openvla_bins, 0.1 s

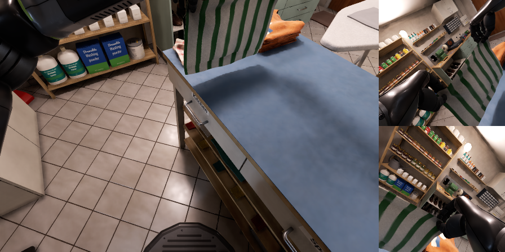R 243 -399 503, -17 21 96, -36 -92 14, 0, tips 17 42 123, 21 57 125, 4 57 124, -12 53 122, -27 55 109. L 9 -291 437, 3 18 98, -5 98 -17, 0, tips 16 -43 122, 21 -57 126, 4 -56 124, -12 -52 122, -27 -54 109. Base. Head 0 49. Camera 1306, 0 -58 -82

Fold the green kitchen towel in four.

128 128 128 128 128 128 0 128 128 128 128 128 128 128 128 128 128 128 128 128 128 128 128 128 128 128 128 128 1 128 128 128 128 128 128 128 128 128 128 128 128 128 128 128 128 128 128 128 128
